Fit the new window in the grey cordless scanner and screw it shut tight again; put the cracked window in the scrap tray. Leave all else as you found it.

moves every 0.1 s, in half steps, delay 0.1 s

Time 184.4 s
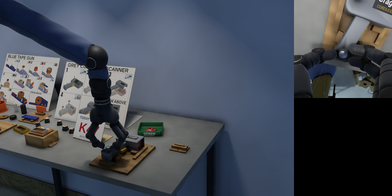C520 R451655555502600500599498484026t500475659i515523660m485523660e356511559

R500496496500402500500
R500498498500404500500e499526510
R498500498498404500500
R498500498498420500500
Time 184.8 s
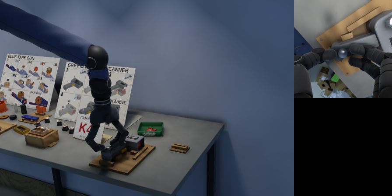C520 R451655555502600501585498553026t500475659i515523660m485523660e354517561

R498500498498442500500
R500500498500468500500e508512505
hold
hold
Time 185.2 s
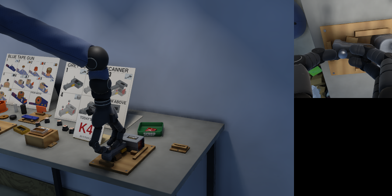C520 R451656555502600500560499580026t500475659i515523660m485523660e352521562

R498496498500500500500
hold
Rt500502500i500499500m500499500
Rt500505500i500495500m500495500
